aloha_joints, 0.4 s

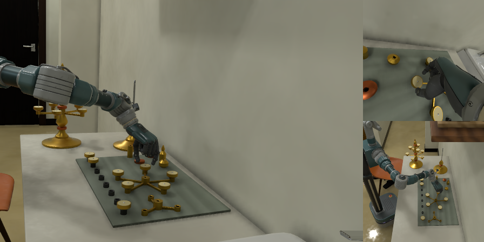R joints 32 88 -48 100 46 -73 98, 443 -561 62, 4 1 -100, 28 -96 0, 29, tips 15 15 124, 15 74 126, 7 45 64, -10 42 57, -22 42 51. Torso joints 631. Base. Camera -601 -1403 495, 81 55 -20, 57 -82 7
[0.555, 1.542, -0.839, 1.745, 0.811, -1.272, 1.708, 0.31, 0.015, 0.015, 0.124, 0.015, 0.074, 0.126, 0.007, 0.045, 0.064, -0.010, 0.042, 0.057, -0.022, 0.042, 0.051, 0.631, 0.000, 0.000, 0.000]

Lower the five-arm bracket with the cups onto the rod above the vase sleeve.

[0.504, 1.855, -1.024, 1.872, 0.815, -0.844, 2.082, 0.36, 0.015, 0.012, 0.124, 0.015, 0.080, 0.126, 0.007, 0.044, 0.073, -0.010, 0.040, 0.064, -0.022, 0.040, 0.057, 0.631, 0.000, 0.000, 0.000]
